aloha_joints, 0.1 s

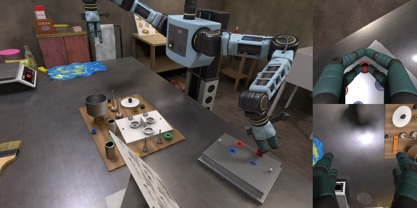R joints 124 30 -108 74 -62 98 131, 525 -169 334, 0 0 -100, 0 100 0, 112, tips 19 -66 131, 19 66 131, -19 66 131, -19 -66 131. L joints 79 127 -100 109 -110 92 48, 91 642 93, -45 22 -87, 45 90 0, 0, tips 18 7 130, 19 -6 130, -19 -12 132, -19 12 131. Torso joints 679. Base. Camera 695 910 578, -39 -75 -53, -90 44 4
[1.375, 2.219, -1.748, 1.895, -1.928, 1.599, 0.834, 0.00, 0.018, 0.007, 0.130, 0.019, -0.006, 0.130, -0.019, -0.012, 0.132, -0.019, 0.012, 0.131, 2.167, 0.521, -1.893, 1.292, -1.079, 1.708, 2.292, 1.00, 0.019, -0.066, 0.131, 0.019, 0.066, 0.131, -0.019, 0.066, 0.131, -0.019, -0.066, 0.131, 0.679, 0.000, 0.000, 0.000]

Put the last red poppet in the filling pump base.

[1.373, 2.211, -1.768, 1.891, -1.932, 1.580, 0.845, 0.00, 0.018, 0.006, 0.130, 0.019, -0.003, 0.129, -0.019, -0.005, 0.129, -0.019, 0.005, 0.129, 2.167, 0.522, -1.893, 1.293, -1.079, 1.708, 2.292, 1.00, 0.019, -0.066, 0.131, 0.019, 0.066, 0.131, -0.019, 0.066, 0.131, -0.019, -0.066, 0.131, 0.679, 0.000, 0.000, 0.000]
